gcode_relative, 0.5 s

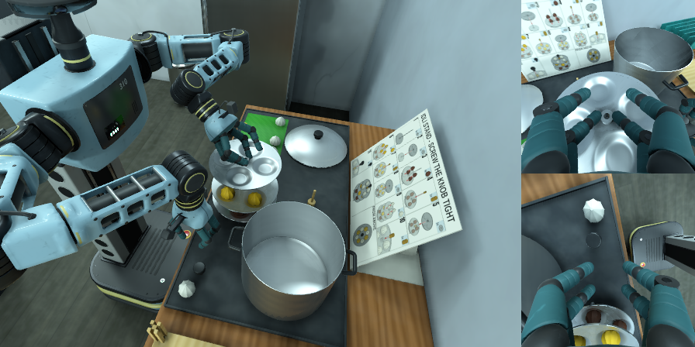R 411 -204 910, 0 0 -100, -98 19 0, 38, tips 18 -27 131, 19 27 131, -19 27 131, -19 -27 131. L 479 -12 1020, 77 -23 -59, -30 -95 -2, 46, tips 19 31 131, 19 -31 131, -19 -17 132, -19 13 131. Base. Camera 630 -539 1556, -14 66 -74, 96 27 5

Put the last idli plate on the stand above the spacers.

T1 G91 G1 X0.0 Y0.0 Z0.0 A0.0 B0.0 C0.0 S37.6
T2 G91 G1 X0.4 Y0.4 Z-42.7 A-0.9 B0.7 C0.0 S46.3
